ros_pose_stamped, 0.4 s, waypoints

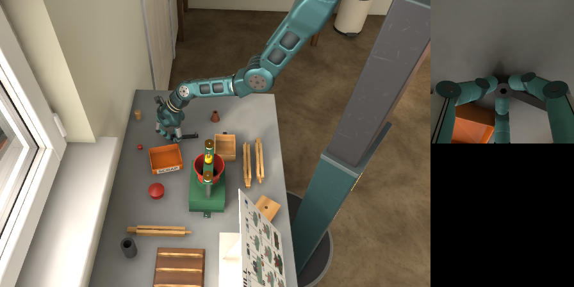R 458 168 17, 0 0 -100, -71 -71 0, 17, tips 0 -15 151, 15 9 151, -15 9 152. Base. Camera -189 758 1042, 38 -50 -78, -78 -63 3
pose: {position: {x: 0.4575, y: 0.1678, z: 0.0175}, orientation: {x: 0.924, y: -0.382, z: 0.002, w: 0.001}}
gripper: {position: 0.0173}
thumb: {thumb_x: 0.0000, thumb_y: -0.0153, thumb_z: 0.1510}
index: {index_x: 0.0154, index_y: 0.0089, index_z: 0.1513}
middle: {middle_x: -0.0153, middle_y: 0.0089, middle_z: 0.1518}
base: {forward: 0.0000, left: 0.0000, turn_left: 0.000}

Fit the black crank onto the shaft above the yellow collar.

pose: {position: {x: 0.3846, y: 0.1936, z: 0.1251}, orientation: {x: 0.984, y: -0.177, z: -0.001, w: -0.002}}
gripper: {position: 0.0023}
thumb: {thumb_x: 0.0000, thumb_y: 0.0046, thumb_z: 0.1395}
index: {index_x: -0.0115, index_y: -0.0065, index_z: 0.1325}
middle: {middle_x: 0.0127, middle_y: -0.0066, middle_z: 0.1326}
base: {forward: 0.0000, left: 0.0000, turn_left: -0.001}
